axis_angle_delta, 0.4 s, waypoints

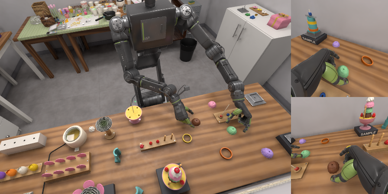R 609 93 39, 27 65 -71, 93 -38 1, 53, tips 15 0 124, 16 93 125, 6 44 74, -10 40 66, -21 39 60. L 715 310 46, 42 -54 -73, -79 -61 0, 53, tips 15 -1 125, 16 -93 126, 6 -44 74, -10 -40 66, -21 -39 60. Base. Camera 968 -242 820, -61 11 -79, 24 97 -6

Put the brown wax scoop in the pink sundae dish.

right position: 0.1 0.5 -0.6; rotation: -0.25 0.94 -0.25 0.7; gripper: 5.3; thumb: 0.0 0.0 0.0; index: 0.0 0.0 0.0; middle: 0.0 0.0 0.0; ring: 0.0 0.0 0.0; little: 0.0 0.0 0.0
left position: 0.0 0.0 0.0; rotation: 0.97 -0.23 0.10 0.2; gripper: 5.2; thumb: 0.0 0.0 0.0; index: 0.0 0.0 0.0; middle: 0.0 0.0 -0.1; ring: 0.0 0.0 -0.1; little: 0.0 0.0 -0.1
base: 0.0 0.0 0.0
